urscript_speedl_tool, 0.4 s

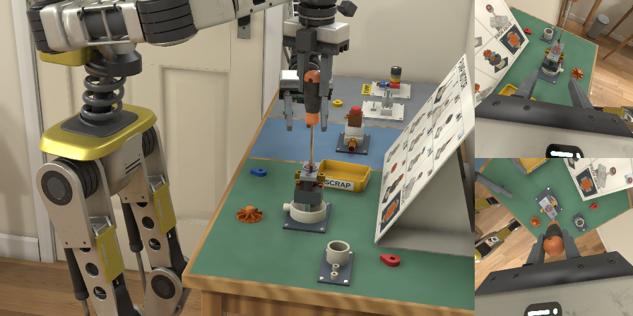R 145 466 1329, 1 100 -2, 82 -2 -57, 32. L 150 598 1469, -1 61 -79, -100 -1 0, 60. Base. Camera 753, 0 42 91, 100 -1 0

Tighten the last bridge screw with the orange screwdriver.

speedl(in_tool([-0.002, 0.003, 0.001, 0.03, -0.02, 2.16]), a=5) # right
rq_move(203) # right
speedl(in_tool([0.000, 0.000, 0.000, 0.00, 0.00, 0.00]), a=5) # left
rq_move(116) # left
set_base([0.000, 0.000, 0.000])
